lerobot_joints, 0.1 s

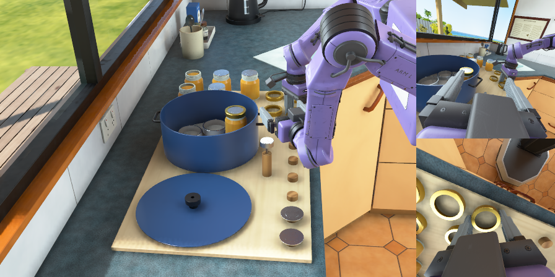R joints 71 82 87 133 -81 -90 -130, 348 -288 25, 0 0 -100, -50 87 0, 61. L joints 127 11 18 129 -93 84 -31, 409 -22 186, 31 -95 0, -95 -31 0, 94. Torso joints 833. Base. Camera 481 1163 817, 9 -85 -51, -100 -7 -6
{"right_j1.pos": 70.6, "right_j2.pos": 82.4, "right_j3.pos": 86.8, "right_j4.pos": 133.4, "right_j5.pos": -80.9, "right_j6.pos": -90.2, "right_j7.pos": -129.8, "right_grip.pos": 65, "left_j1.pos": 127.4, "left_j2.pos": 11.2, "left_j3.pos": 17.5, "left_j4.pos": 128.8, "left_j5.pos": -92.5, "left_j6.pos": 83.5, "left_j7.pos": -30.8, "left_grip.pos": 99, "t1.pos": 832.9, "forward.pos": 0.0, "left.pos": 0.0, "turn_left.pos": 0.0}

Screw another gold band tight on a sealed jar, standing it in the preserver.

{"right_j1.pos": 71.5, "right_j2.pos": 82.9, "right_j3.pos": 87.4, "right_j4.pos": 134.0, "right_j5.pos": -79.3, "right_j6.pos": -91.5, "right_j7.pos": -129.5, "right_grip.pos": 54, "left_j1.pos": 127.4, "left_j2.pos": 11.2, "left_j3.pos": 17.5, "left_j4.pos": 128.8, "left_j5.pos": -92.5, "left_j6.pos": 83.5, "left_j7.pos": -30.8, "left_grip.pos": 99, "t1.pos": 832.9, "forward.pos": 0.0, "left.pos": 0.0, "turn_left.pos": 0.0}
